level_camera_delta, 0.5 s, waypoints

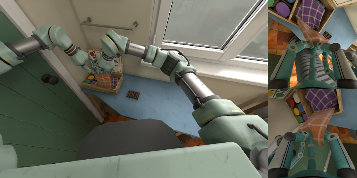R -195 383 440, -43 87 23, 27 37 -89, 1, tips 0 -9 144, 7 5 144, -8 1 143. L -258 385 450, 35 93 12, 58 -31 76, 3, tips 0 10 145, 8 -4 145, -9 -2 145. Base. Head -6 52. Camera 618, 0 79 62, 100 0 0

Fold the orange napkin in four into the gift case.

R508515531503504499499t500509494i486491491m515495491 L508515533504502500497t500496498i494503496m506501497 B500500500
